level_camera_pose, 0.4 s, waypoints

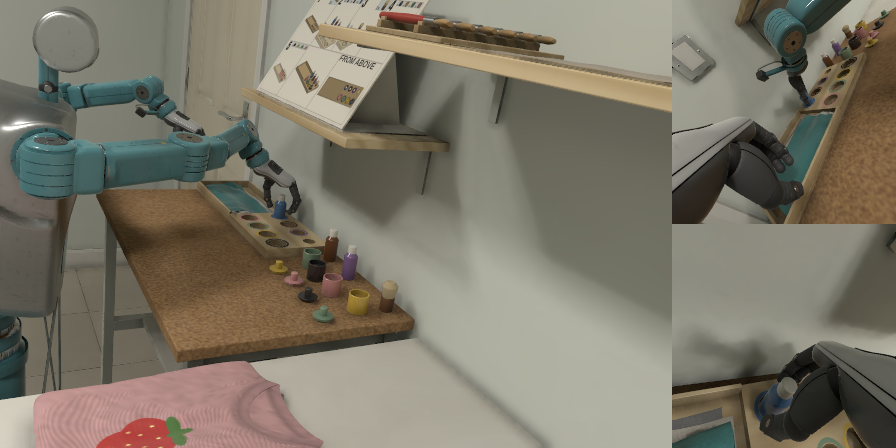R -78 506 1609, 8 96 25, 96 0 -28, 46, tips 15 16 124, 22 77 125, 4 77 125. L -354 441 1732, 18 98 0, -98 18 3, 23, tips 15 -28 124, 21 -65 125, 4 -66 125. Base. Camera 563, 5 32 95, 99 -15 0
R480626652508596525596500472046t500500500i500500500m500500500 L411610683518598500402518503023t500500500i500500500m500500500 B500500500

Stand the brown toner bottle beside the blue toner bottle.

R480619651508596527596500472046 Lm500499500
